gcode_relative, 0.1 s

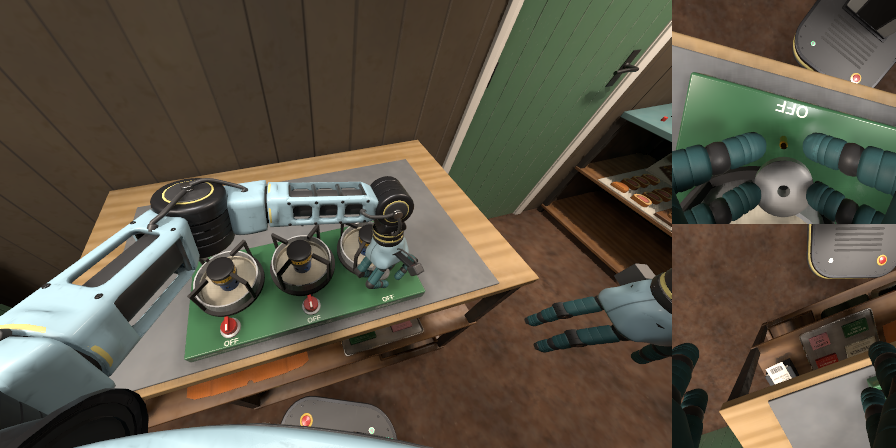R 274 -349 219, -1 0 -100, 0 100 0, 112, tips 19 -66 131, 19 66 131, -19 66 131, -19 -66 131. L 408 -77 85, -17 -12 -98, -60 80 0, 20, tips 19 18 109, 19 -18 109, -19 -22 111, -19 22 111. Base. Camera 129 6 610, 63 7 -77, 11 -99 0

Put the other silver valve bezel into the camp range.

T2 G91 G1 X-2.3 Y-1.8 Z-1.4 A0.1 B-0.2 C0.0 S20.0
